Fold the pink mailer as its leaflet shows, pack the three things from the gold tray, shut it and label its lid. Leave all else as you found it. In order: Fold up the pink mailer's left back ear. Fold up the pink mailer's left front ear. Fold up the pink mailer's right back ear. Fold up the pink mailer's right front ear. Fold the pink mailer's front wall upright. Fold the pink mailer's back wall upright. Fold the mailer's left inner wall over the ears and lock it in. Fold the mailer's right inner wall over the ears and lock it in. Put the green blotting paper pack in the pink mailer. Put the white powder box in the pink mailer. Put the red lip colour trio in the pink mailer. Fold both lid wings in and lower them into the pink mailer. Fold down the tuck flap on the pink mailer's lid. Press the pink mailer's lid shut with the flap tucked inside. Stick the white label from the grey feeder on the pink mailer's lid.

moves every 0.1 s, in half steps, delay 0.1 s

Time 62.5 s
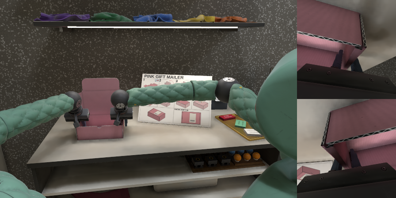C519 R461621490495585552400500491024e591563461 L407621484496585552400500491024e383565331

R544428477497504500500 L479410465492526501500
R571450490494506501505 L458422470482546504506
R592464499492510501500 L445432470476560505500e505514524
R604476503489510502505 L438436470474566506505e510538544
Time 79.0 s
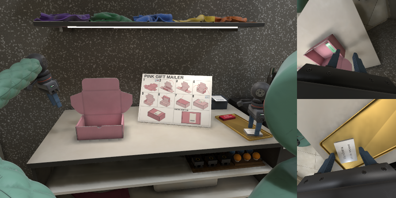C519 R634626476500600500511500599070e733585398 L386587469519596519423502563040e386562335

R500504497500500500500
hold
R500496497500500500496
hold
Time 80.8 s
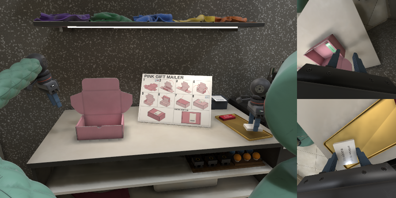C519 R629617475500600500511500599057e729582404 L386587469519596519423502563040e386562335

R380476500500496500500e428456593
R368484499500496500500
R369486497500496500500
R367486496502496501500
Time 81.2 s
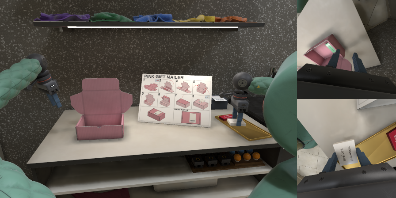C519 R603613476501600500507500600057e713574423 L386588469519596519423503563040e386562335

R365486496502496501500
R369486497500496500500e393464583
R368486499499496502500e384464579
R366484497500494503500e381470572
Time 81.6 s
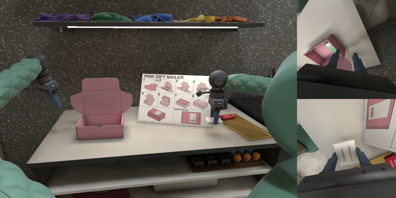C519 R577611476501600500505500600057e697568437 L386587469519596519423503563040e386562335

R369486497e379474566
R368486499502496501500
R371486498500496500500
R372486499500496500500
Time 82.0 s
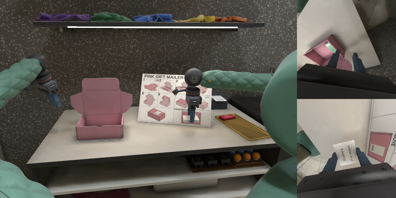C519 R547608476500600500501500600057e671561451 L386587469519596519423503563040e386561334

R370484500502494501500e366482539
R371486501e365482531
R371484501502496501500e364488525
R371486501502496501500
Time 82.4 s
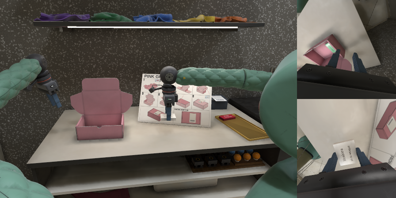C519 R518606476501600500498500600057e643556459 L385588469519596519423503563040e386562334

R371486501502496501500
R370486503502496501500
R372486504500496503500
R373490505500496503500e359504490
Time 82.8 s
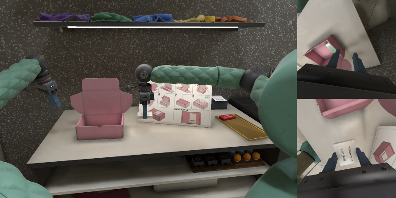C519 R489603477501600500495500600057e614554461 L385588469519596519423503563040e386561334

R375496509502496501500
R383508512502496501500
R397526512502496501500
R429554513
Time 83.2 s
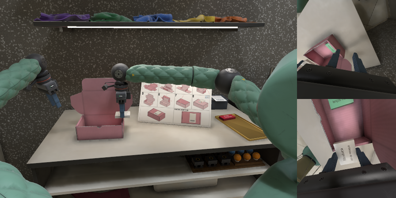C519 R461604478501600499492501600057e586554458 L385587469519596519423503563040e386561334

R460576511
R487580508
R498574506
R502558501
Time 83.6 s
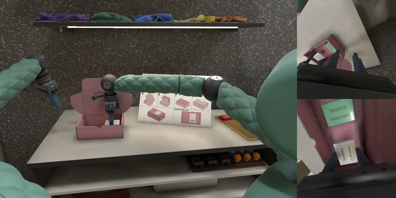C519 R449619481501600500491500600057e574563457 L385588469519596519423503563040e386561334

R501532498
R503514500
hold
hold
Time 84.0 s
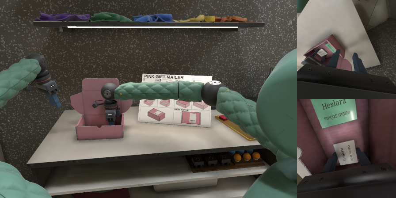C519 R448628481500600500491500600057e574567457 L385587469519596519423503563040e386561334

hold
R503502500500498500510
R503502500500498500509
R503502500500500500500
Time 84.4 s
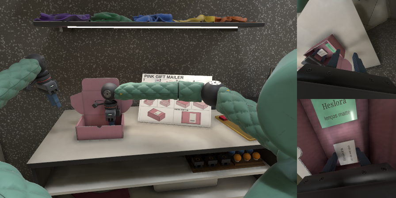C519 R448628481500600500490500600064e574567457 L385587469519596519423503563040e386561334

hold
R504476498
R505444496
R508418496
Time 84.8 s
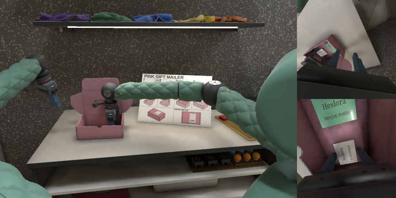C519 R449623481501600500490500600066e574565457 L385588469519596519423503563040e386561334

R511402495e491462489
R535408493500498500500e514458495
R570424489e551468507
R603446488500496500500
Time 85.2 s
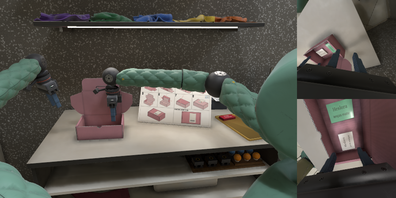C519 R457605479500600500490500599066e583554457 L385588469519596519423503563040e386561334

R620458488499494502500
R632466491497494500500
R631476496498496499500
R634486505498496499500
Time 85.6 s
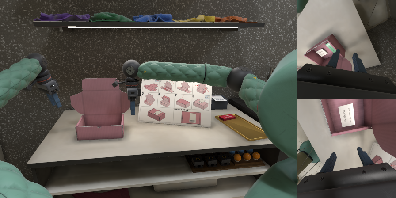C519 R484598478500600500486500599066e610552461 L385587469519596519423503563040e386561334

R634492513498494499500e612512502
R638494518498494499500e614512496
R635492518498494499500e609518492
R635494518500494500500e608520487
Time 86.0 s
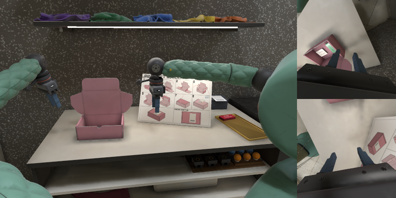C519 R510596480500600500482500598066e631552460 L385587469519596519423503563040e386561334

R635494518500496500500
R636494517498496499500
R633494517498494499500
R632494519501494498500e599520465
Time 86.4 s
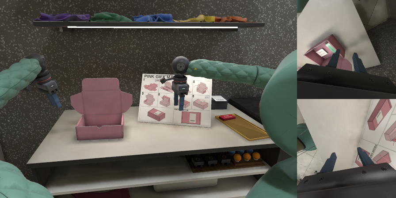C519 R539595485500600500478500598066e659556455 L385587469519596519423503563040e386561334

R636492519501496498500e598518460
R633490517498496499500e592522458
R633492517498494499500
R632494516
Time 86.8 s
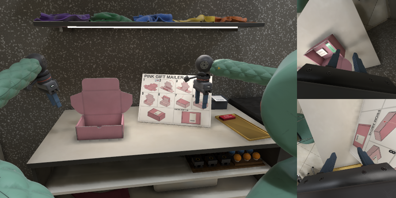C519 R572594489500600500473500596066e688562442 L386587469519596519423502563040e386561334

R633494517500496500500
R626496524500494500500e566522454
R614500537501494498500
R598508563501494498497
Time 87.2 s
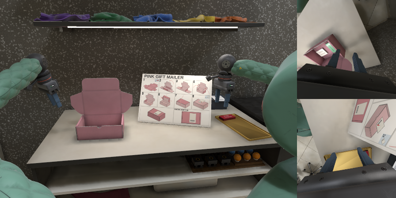C519 R597594494499600500470500595066e702567432 L386587469519596519423502563040e386562334

R575520588
R560528602501496498500
R552534606501494498500e471502526
R542536589
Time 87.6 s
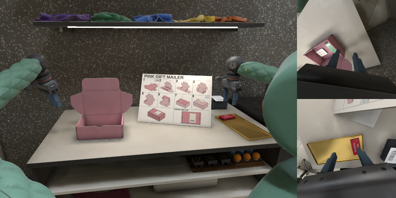C519 R614599514500600499466501594063e706571429 L386587469519596519423503563040e386562335

R527538559503498500500
R512530528
hold
hold
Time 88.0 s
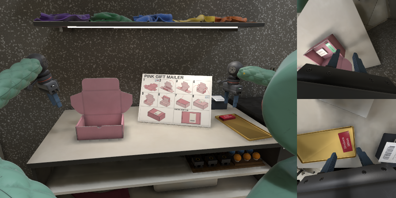C519 R620607525500600500465500594063e704572431 L386587469519596519423502563040e386561334

R497496498
hold
hold
R498514496
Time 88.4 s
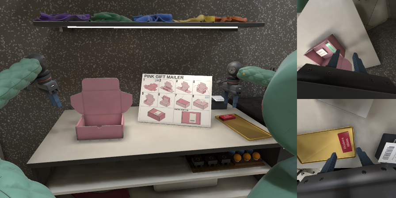C519 R620607526500600500465500594063e704572432 L386587469519596519423502563040e386561334

R498532496500500500496
R500546497
R500552497
R501554496
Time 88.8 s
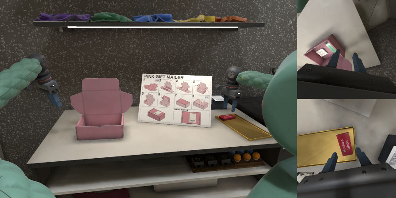C519 R620616525500600500465500594059e704574431 L386587469519596519423502563040e386561334

R501546496
R501538496e491508509
R498524496e487498511
R498508496500500500497e487500511
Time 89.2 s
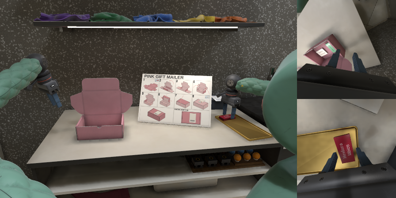C519 R620626525500600500465500594059e705577431 L386587469519596519423502563040e386561334

R500500497
R500500497498500499496
R500500497498500499496
R500500497500500500496
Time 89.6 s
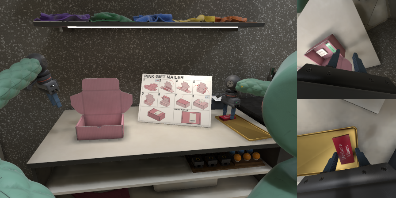C519 R620627525500600500465500594052e705577431 L386587469519596519423502563040e386562335

R500500497500500500496
R501500496497500500496
hold
R501500496498500499496
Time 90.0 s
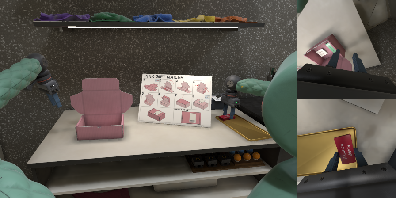C519 R620627525500600500465500594047e705577431 L386587469519596519423502563040e386562335

hold
R501500496498500499496
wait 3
R501474496
R499446492
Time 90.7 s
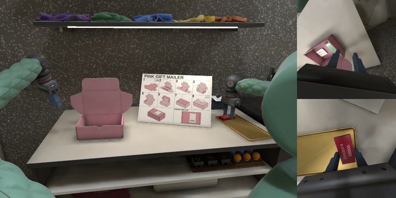C519 R620627525500600500465500594045e705577431 L386587469519596519423502563040e386562335

R488428472
R480430446500502500500
R470436415500504500500
R462452396500504500500
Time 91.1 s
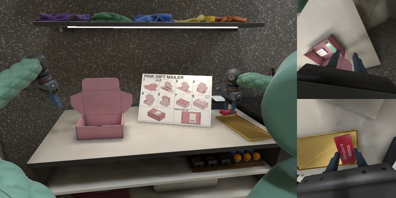C519 R617612517500600500466500594045e708574428 L386587469519596519423503563040e386562334

R444464403500504500500e497484500
R424470418497506500500
R398478439497506500500
R383488460
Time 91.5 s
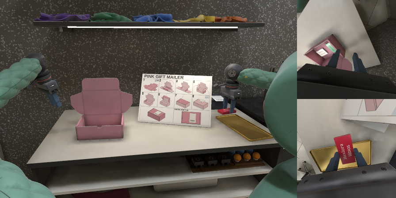C519 R605606499500600500469500595045e708572428 L386587469519596519423502563040e386562334

R372490469500504500500e412478567
R372490472500506500500e406474565
R375490472500506500500e404476561
R373488470500504503500e399476558
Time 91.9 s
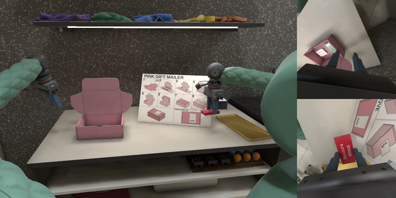C519 R579604492501600500473501596045e693567439 L386588469519596519423503563040e386562335

R374490473500504503500e394478554
R375490474500504500500e388480553
R372490472500506500500e383482549
R374490473502506501500e384484542
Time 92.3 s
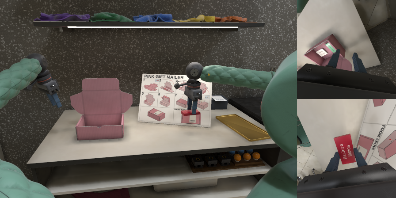C519 R547602486501600499477501597045e665560453 L386587469519596519423503563040e386561334

R377490473502504501500e380488537
R377490473500504500500e376488532
R378490474500504500500e375490526
R374492473502504501500e372492521
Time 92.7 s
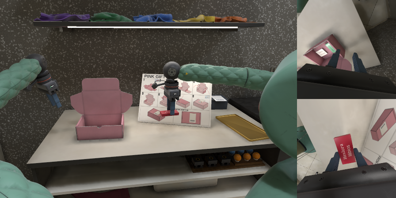C519 R522601481501600499480501598045e646556458 L385587469519596519423503563040e386562334

R375492474500506503500e372492514
R374492476500506503500
R378496484502504501500
R379500494500504500500
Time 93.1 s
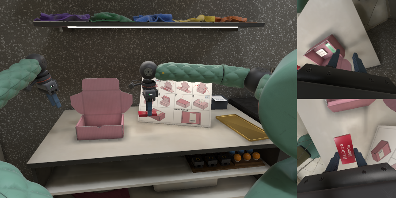C519 R490600475500600500484500599045e613553461 L385588469519596519423503563040e386561334

R377506507500506500500
R376510514502506501500
R382514516
R391520518502504501500
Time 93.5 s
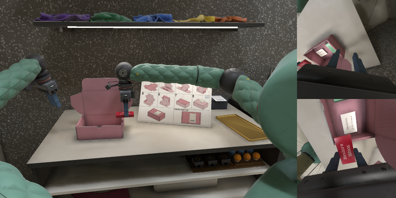C519 R465602476501600499488501599045e591554459 L385588469519596519423503563040e386561334

R417540516502504501500
R445558512
R473570510e454546492
R491572506
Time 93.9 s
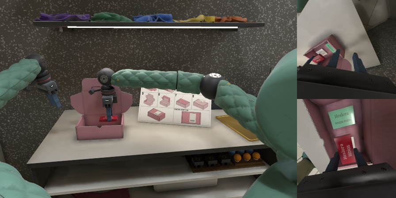C519 R444613480501600499490501600045e569561455 L385587469519596519423503563040e386561334

R500550503
R501534498
R501512498
hold
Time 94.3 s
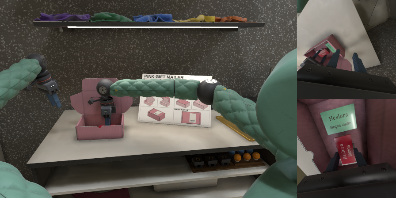C519 R443623480501600500490500599045e568565455 L385587469519596519423503563040e386561334

hold
hold
R503500500500500500510 L515484511500522500500
R503494500500500500509 L528472523500548500500
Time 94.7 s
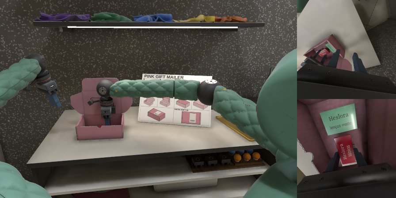C519 R443624480501600500490500599045e568565455 L385587469519596519424503565040e386561334

R504470498 L540464534500566503500
R504438498 L540462536500572503500e560490595
R510412497500500503500 L541460539502570501500e569482599
R521402498501500506495 L536464543502560501500
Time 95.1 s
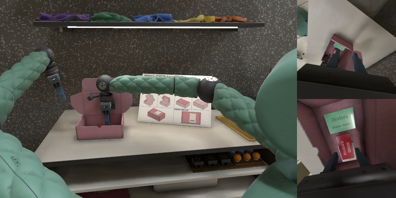C519 R443615480500600500490500600054e569562455 L393580477526596508465502594040e394559348

R543402506499500512500 L525476555500540503500
R563408516496502516496 L518488564500520503500
R576412521496502519500 L514496562
R579412520496500522496 L509498549
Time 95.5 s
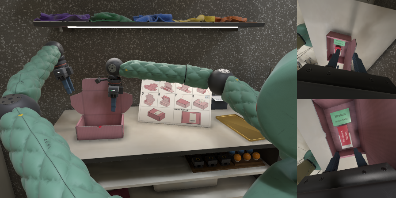C519 R454594482491600499491501600045e581554457 L398576490526596501491501600040e409555367

R572416523498500520500 L504498522
R561426529497500518500 L502498501502500501500
R533446543499500512500 L499498494
R507474559498500506500
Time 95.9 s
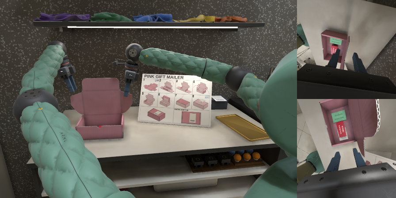C519 R468577491475597497491501600041e602551460 L398576495526597502491501600040e418554375

R492492559
R491498553e454508496
R495496528
hold
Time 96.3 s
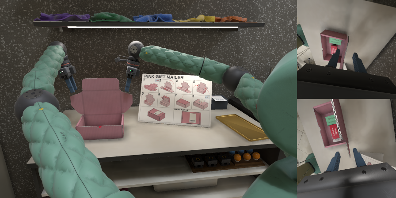C519 R467576502475597496490502600041e597550459 L398576496526597501491501600040e418554375

hold
hold
hold
hold
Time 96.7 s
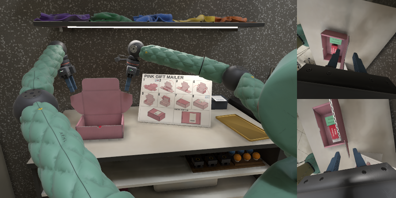C519 R467576501475597496490501600041e597550459 L398576495526597502491501600040e418554375

R503500500
R504500501
hold
hold
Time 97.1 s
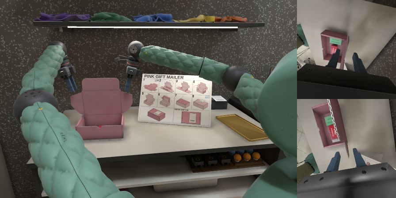C519 R467577502475597496491501600041e597551459 L398576495526597502491501600040e418554375

hold
R500514497500502500491 L510518497500500500491
R495532496502502501482 L516536499500500500482
R492540497502502501500 L517544500
R494536495500504500467 L517538497500498500478e507528517
